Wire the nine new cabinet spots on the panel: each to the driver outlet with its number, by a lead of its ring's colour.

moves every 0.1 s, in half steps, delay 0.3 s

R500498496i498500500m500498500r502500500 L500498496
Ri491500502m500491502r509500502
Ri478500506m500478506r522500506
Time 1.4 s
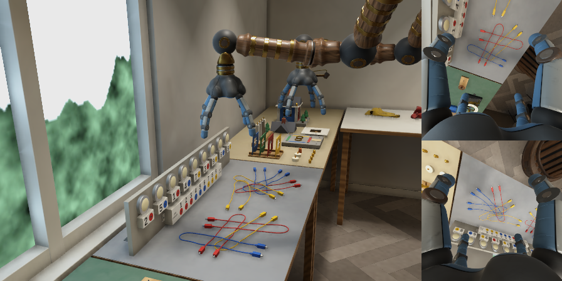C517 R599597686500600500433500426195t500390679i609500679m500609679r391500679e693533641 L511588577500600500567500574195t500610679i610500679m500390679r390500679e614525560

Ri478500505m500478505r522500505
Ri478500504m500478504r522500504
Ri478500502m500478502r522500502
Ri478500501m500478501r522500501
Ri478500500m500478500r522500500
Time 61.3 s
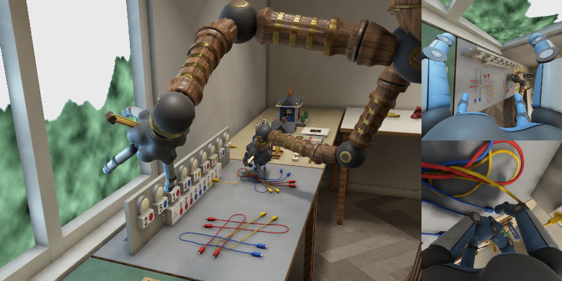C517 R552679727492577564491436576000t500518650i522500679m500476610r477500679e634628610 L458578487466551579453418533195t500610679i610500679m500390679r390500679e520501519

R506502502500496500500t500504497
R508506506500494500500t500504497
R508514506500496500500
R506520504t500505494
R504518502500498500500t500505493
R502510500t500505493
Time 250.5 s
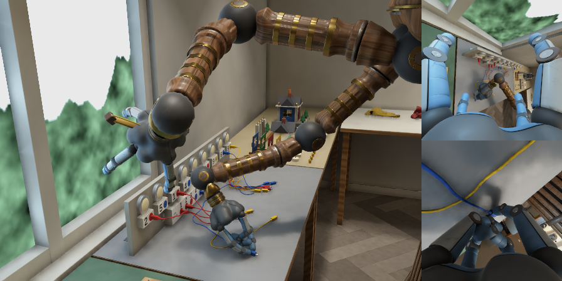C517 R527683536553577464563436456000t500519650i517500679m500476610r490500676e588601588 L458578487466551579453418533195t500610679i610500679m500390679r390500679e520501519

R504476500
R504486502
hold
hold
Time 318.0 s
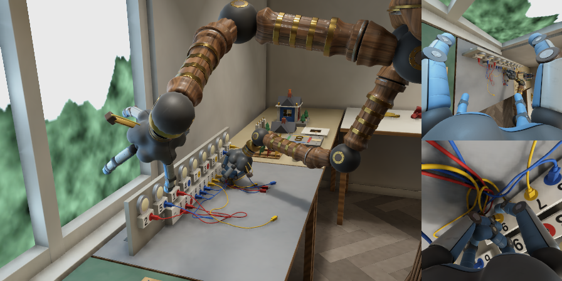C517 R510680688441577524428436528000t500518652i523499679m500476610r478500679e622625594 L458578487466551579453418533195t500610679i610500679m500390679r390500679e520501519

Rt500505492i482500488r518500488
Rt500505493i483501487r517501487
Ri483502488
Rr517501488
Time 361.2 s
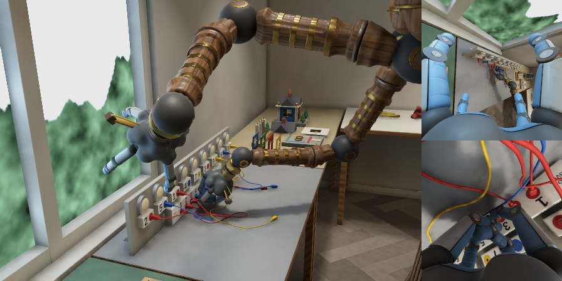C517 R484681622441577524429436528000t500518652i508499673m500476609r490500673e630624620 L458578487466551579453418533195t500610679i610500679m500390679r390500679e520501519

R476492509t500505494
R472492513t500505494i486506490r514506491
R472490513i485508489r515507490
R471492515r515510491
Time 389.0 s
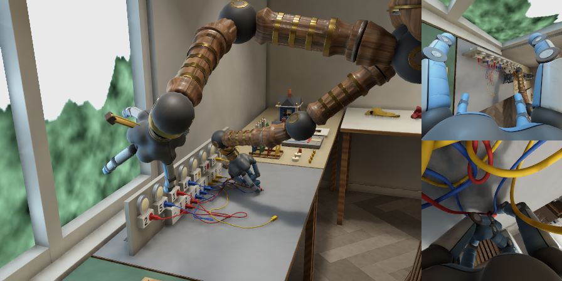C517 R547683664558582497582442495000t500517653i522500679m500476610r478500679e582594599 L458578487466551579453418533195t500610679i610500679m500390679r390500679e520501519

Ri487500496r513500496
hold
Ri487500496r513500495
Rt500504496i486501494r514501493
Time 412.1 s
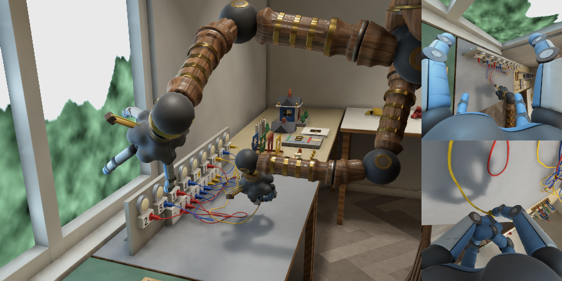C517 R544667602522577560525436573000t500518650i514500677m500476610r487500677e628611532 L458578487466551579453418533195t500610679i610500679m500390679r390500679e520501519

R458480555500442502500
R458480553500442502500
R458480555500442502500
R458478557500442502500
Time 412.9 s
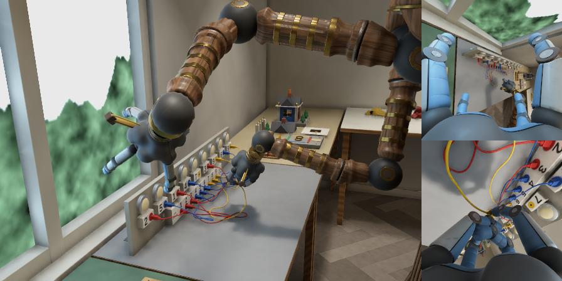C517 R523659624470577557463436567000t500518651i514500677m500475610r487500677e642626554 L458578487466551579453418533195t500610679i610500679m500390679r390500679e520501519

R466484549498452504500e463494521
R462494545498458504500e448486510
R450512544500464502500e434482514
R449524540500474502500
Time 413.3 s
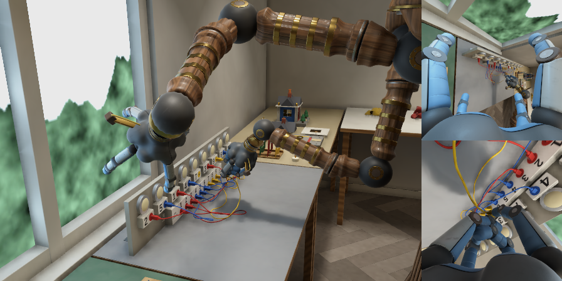C517 R511654636449577537436437544000t500518650i514500677m500476610r487500677e639629566 L458578487466551579453418533195t500610679i610500679m500390679r390500679e520501519

R461520527
R475512515
R488504506
R496500502
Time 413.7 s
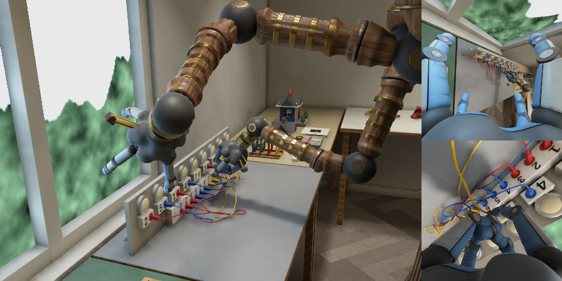C517 R500657644441577524428436528000t500518650i514500677m500476610r487500677e627625569 L458579487466551579453418533195t500610679i610500679m500390679r390500679e520501519

hold
hold
R502500502
hold
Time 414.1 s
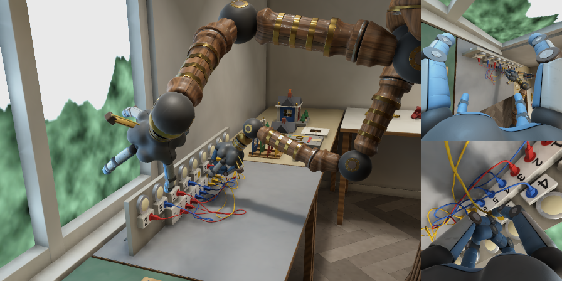C517 R497658645441577524428436528000t500518651i514500677m500476610r487500677e623624569 L458578487466551579453418533195t500610679i610500679m500390679r390500679e520501519

hold
R496496504500498500500
R488494510
R484496511
R482498511
R482496509
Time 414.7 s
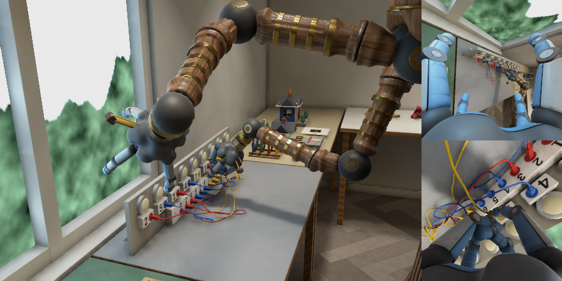C517 R496658646440577523428436528000t500518650i514500677m500476610r487500677e622623569 L458578487466551579453418533195t500610679i610500679m500390679r390500679e520501519

R484496507
R488498506
R490500506
R490498506
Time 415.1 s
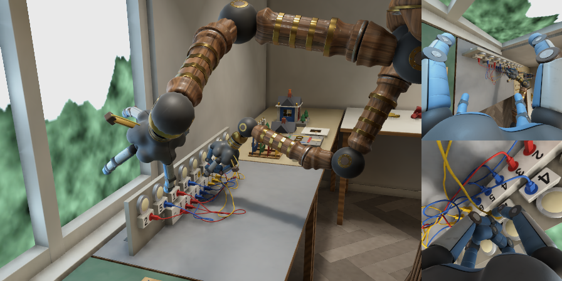C517 R492658648441577523428436528000t500518651i514500677m500476610r487500677e616620569 L458579487466551579453418533195t500610679i610500679m500390679r390500679e520501519

R490500506
R492502506
hold
hold
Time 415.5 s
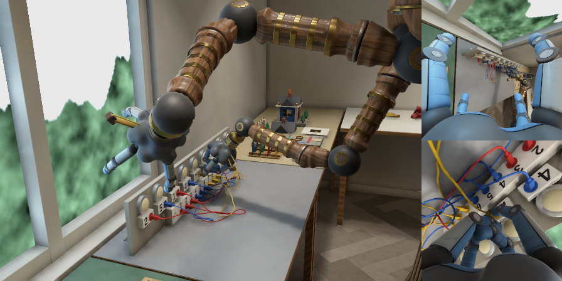C517 R489657649441577523428436528000t500518650i514497677m500476610r487497677e613619570 L458578487466551579453418533195t500610679i610500679m500390679r390500679e520501519

Ri504501499r495501499
Ri509500501r491500501
Ri509500500r491500500
Rt500504497i509500500r491500500
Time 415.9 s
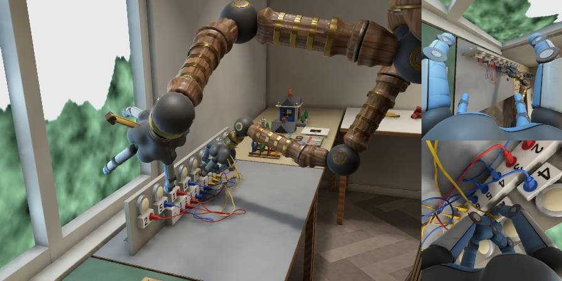C517 R489657649441577523428436528000t500518650i513496677m500476610r487496676e612618570 L458578487466551579453418533195t500610679i610500679m500390679r390500679e520501519

Ri505502501r495502501
Rt500504497i501503502r499503502
Rt500504497
Rt500504498
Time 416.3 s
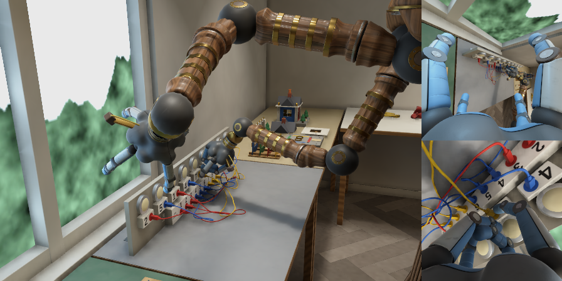C517 R487658650440577523428436528000t500518651i523496676m500476610r477496676e612618570 L458579487466551579453418533195t500610679i610500679m500390679r390500679e520501519

Rt500504497i498501501r502501501
Rt500505493r501501501
hold
Rt500505493
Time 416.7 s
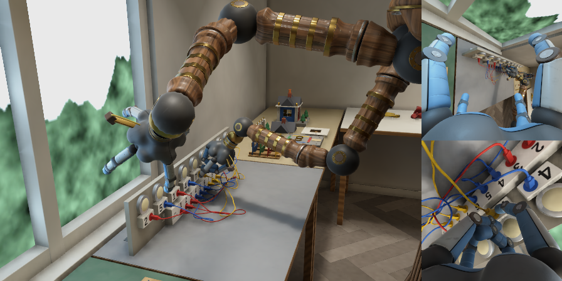C517 R488658650440577523428436528000t500517653i523499678m500476610r477499678e612618570 L458578487466551579453418533195t500610679i610500679m500390679r390500679e520501519

R504500500
R510506496e500498494
R518510493t500504496
R522512491
R520514493500502500500t500504497
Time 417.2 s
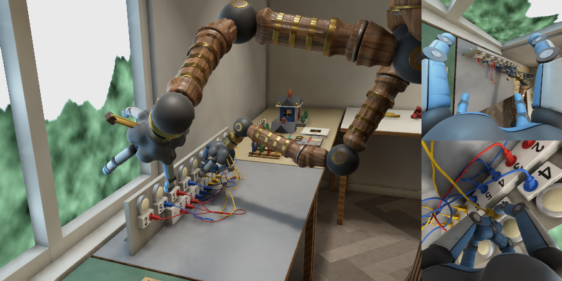C517 R488658649440577523428436528000t500519650i522500679m500476610r478500679e612618570 L458578487466551579453418533195t500610679i610500679m500390679r390500679e520501519

R512506496t500504497
Rt500504498
R502500500
R502500500
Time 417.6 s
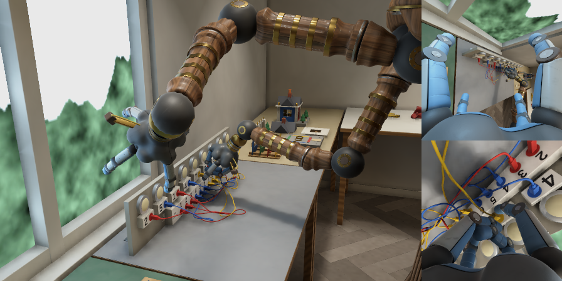C517 R492661648440577524428436528000t500518651i522500679m500476610r478500679e617621569 L458578487466551579453418533195t500610679i610500679m500390679r390500679e520501519

Rt500505493i491500499r509500499
Ri481500490r518500490
Rt500505493i481500489r519500489
Ri482500488r518500488
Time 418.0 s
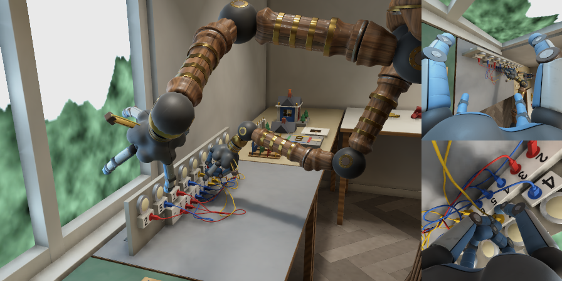C517 R492661647441577524428436528000t500518654i522500679m500477610r478500679e617621569 L458579487466551579453418533195t500610679i610500679m500390679r390500679e520501519

Ri483501488r517500488
Rt500504496i483501487
Rt500504497r517500488
Ri483501488
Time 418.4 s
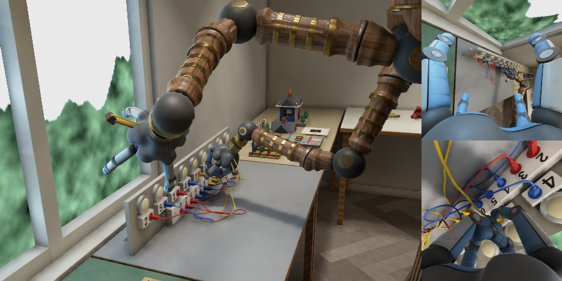C517 R492661648441577524428436528000t500519650i510500674m500476610r489500674e617621569 L458578487466551579453418533195t500610679i610500679m500390679r390500679e520501519

Rt500504497
Rt500504497
hold
hold
hold
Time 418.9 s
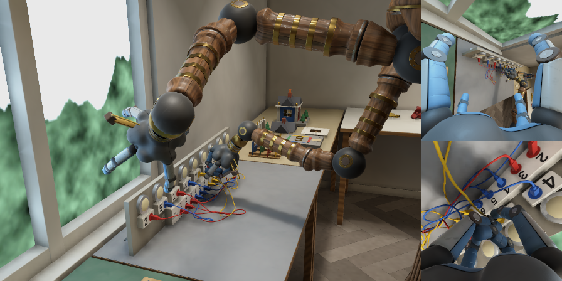C517 R492661648441577524428436528000t500518652i510500673m500476610r490500673e617621569 L458578487466551579453418533195t500610679i610500679m500390679r390500679e520501519

R496494504
R488490508498500502500
R480490509
R474494511
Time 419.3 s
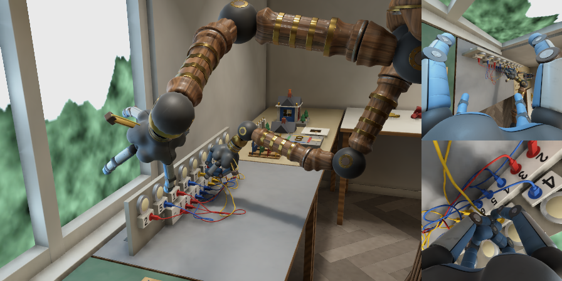C517 R492661648441577524428436528000t500518653i510500673m500476610r490500673e617621569 L458578487466551579453418533195t500610679i610500679m500390679r390500679e520501519

R472494511t500505494r516506489
R472494511t500504495
R472494511
R472498509t500504497r516512490
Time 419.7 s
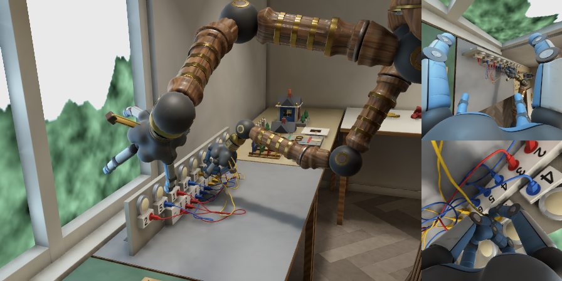C517 R489660649441577523429436529000t500518653i510493673m500476610r490493672e613619570 L458578487466551579453418533195t500610679i610500679m500390679r390500679e520501519

R474500509
R476502511502500504500t500504497
R478502513
R478500513
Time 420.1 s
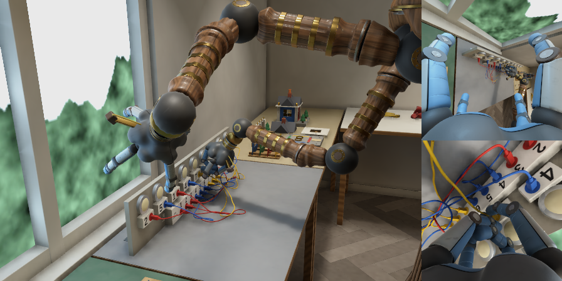C517 R487659650441578523428437529000t500518653i509485671m500476610r490486670e610617570 L459578487466551579453418533195t500610679i610500679m500390679r390500679e520501519

R476498511
R478498509
R488502504
R500504500
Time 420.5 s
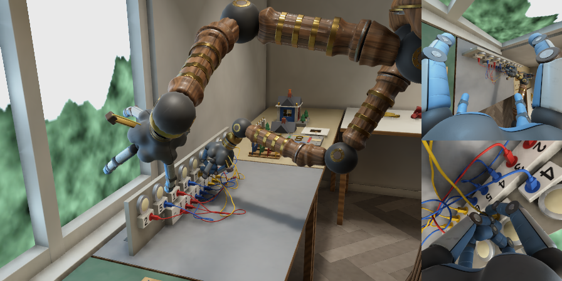C517 R487659650441578523428437529000t500517654i510484671m500476610r491484670e609617570 L458578487466551579453418533195t500610679i610500679m500390679r390500679e520502519

R508504496e512506494
R510502496
R506500498
Ri483507489r517506489
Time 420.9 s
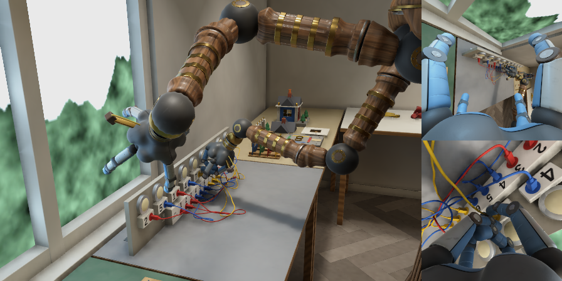C517 R488660649441578523428437529000t500518654i510486671m500476610r491486670e611618570 L458578487466551579453418533195t500610679i610500679m500390679r390500679e520502519

R500496500i482505488r517504489
hold
Rt500505492i504501499r495500500
Ri509499500r491499500
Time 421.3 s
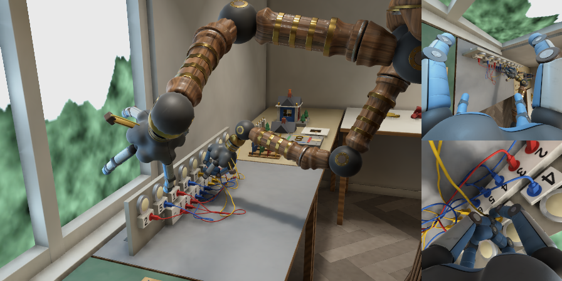C517 R490661649440577523429436528000t500518654i509495672m500476610r490495672e614619569 L458579487466551579453418533195t500610679i610500679m500390679r390500679e520501519

Rt500505493
Ri509500500r491500500
Ri510502503r489502504
Rt500504496i506503505r495503505
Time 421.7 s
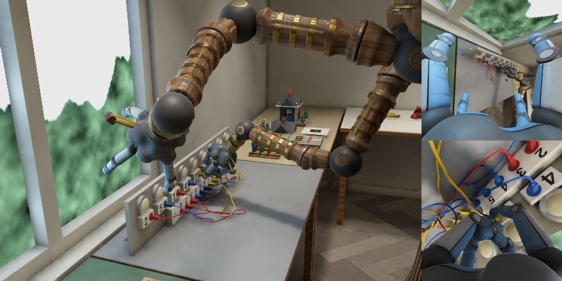C517 R489661649440577523429436528000t500518651i512495672m500476610r487495672e614619569 L458578487466551579453418533195t500610679i610500679m500390679r390500679e520501519

Rt500504497i499504503r501504503
Ri497503502r504503502
Rt500504497i499502502r502502502
Rt500504498
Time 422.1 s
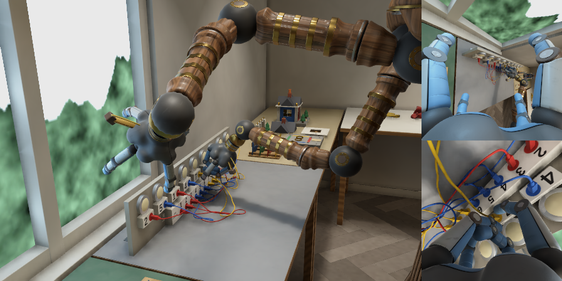C517 R489660649440577523429436528000t500519650i524497675m500476610r475497675e614619569 L458578487466551579453418533195t500610679i610500679m500390679r390500679e520501519

hold
Rt500504496i500500501r500500501
Rt500505493
R504496500t500505492
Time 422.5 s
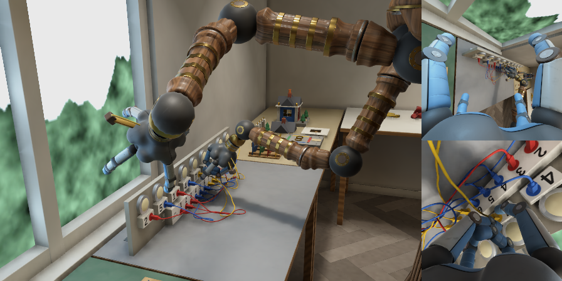C517 R489660649440577523429436528000t500518653i522500678m500476610r478500678e614619569 L458578487466551579453418533195t500610679i610500679m500390679r390500679e520501519

R512482496
R524468493
R547452484t500504496
R567442474
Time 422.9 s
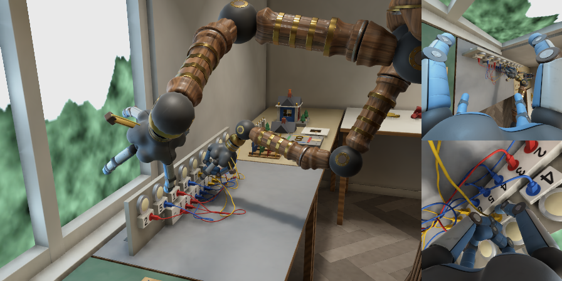C517 R490660648440577523429436529000t500519650i523500679m500476610r478500679e615619569 L458578487466551579453418533195t500610679i610500679m500390679r390500679e520501519

R579446469t500504497e562528496
R587456465e572530504
R589460463t500504497
R583462467t500504497
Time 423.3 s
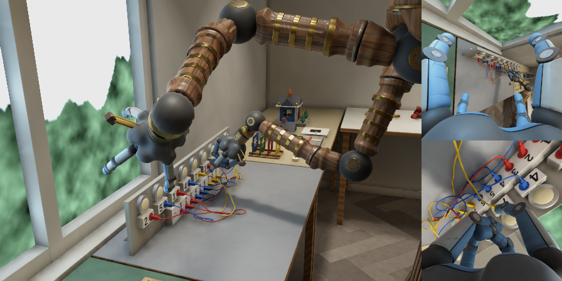C517 R501649644440576524429435528000t500518651i523500679m500476610r478500679e623624568 L458578487467551579453418533195t500610679i610500679m500390679r390500679e520501519

R553476482t500504498
R518494495t500504497
Rt500505493
hold
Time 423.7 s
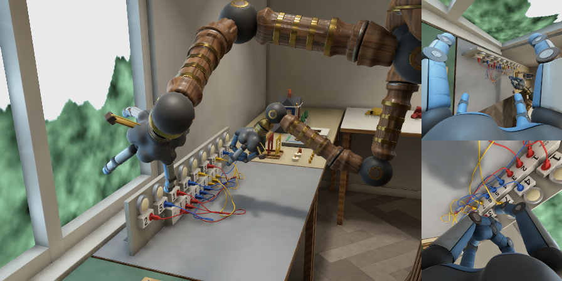C517 R519640636439576524430435528000t500518653i523500679m500476610r478500679e643631575 L458578487467551579453418533195t500610679i610500679m500390679r390500679e520501519

Rt500505493
R506498500
R514494496t500463527m500536564
R528488489t500456528i505500500m500545565r495500500
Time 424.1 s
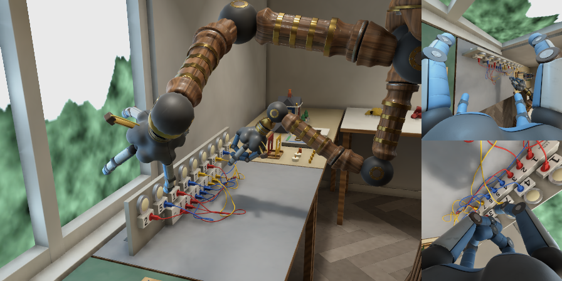C517 R519640636440576523429436529000t500518651i523500679m500476610r478500679e645632576 L458579487466551579453418533195t500610679i610500679m500390679r390500679e520501519

R539484485t500455523i511500500m500546555r489500500
R541482485t500479504i516500500m500547526r484500500
R543480485t500480500i518500500m500534509r482500500
R547478484t500478501i518500500m500529505r481500500e553500594
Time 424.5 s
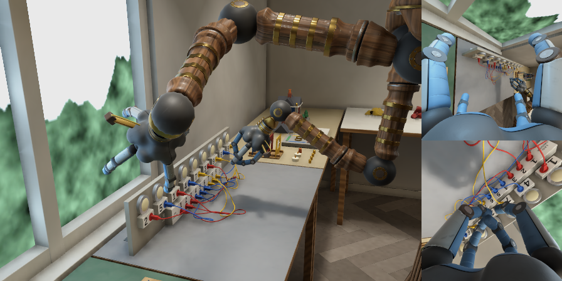C517 R522639635440577524429436529000t500488674i523500679m500490653r477500679e649633579 L458578487466551579453418533195t500610679i610500679m500390679r390500679e520501519

R551478482t500480500i519500500m500523502r481500500e551496582
R555478480t500483499i519500500m500520500r481500500e544494559
R551478478t500484499i519500500m500519500r481500500
R545480481500498498500t500485500i516500500m500516500r484500500
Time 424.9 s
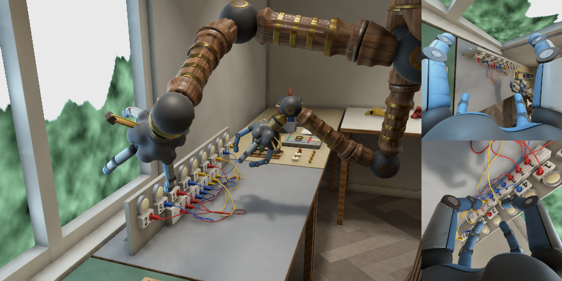C517 R532634631440576524429435528072t500453680i545500679m500544678r455500679e661634599 L458578487466551579453418533195t500610679i610500679m500390679r390500679e520501519

R530486489
R514494494
hold
hold
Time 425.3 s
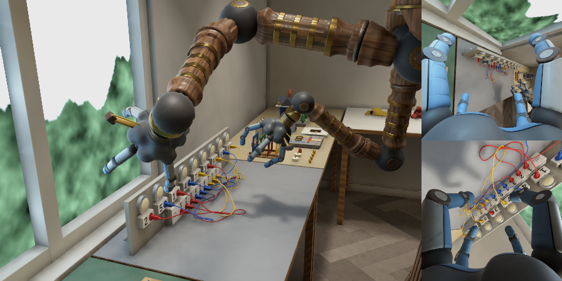C517 R542629627440576524429436528114t500433679i567500679m500566679r433500679e671633612 L458578487466551579453418533195t500610679i610500679m500390679r390500679e520501519

hold
hold
hold
hold
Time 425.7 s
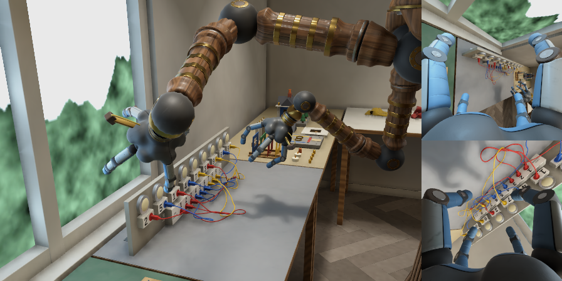C517 R543629626440577524428436528119t500431679i570500679m500569679r430500679e672633613 L458578487466551579453418533195t500610679i610500679m500390679r390500679e520501519

hold
hold
hold
hold
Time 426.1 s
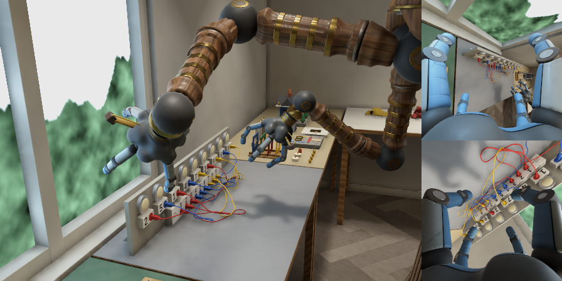C517 R543629626440577524428436528119t500431679i570500679m500569679r430500679e672633613 L458578487466551579453418533195t500610679i610500679m500390679r390500679e520501519

hold
hold
hold
hold
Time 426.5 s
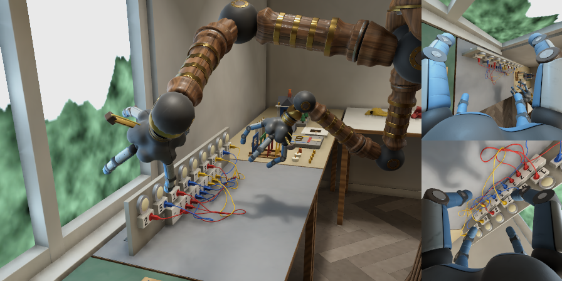C517 R543629626440577524428436528119t500431679i570500679m500569679r430500679e672633613 L458578487466551579453418533195t500610679i610500679m500390679r390500679e520501519

done
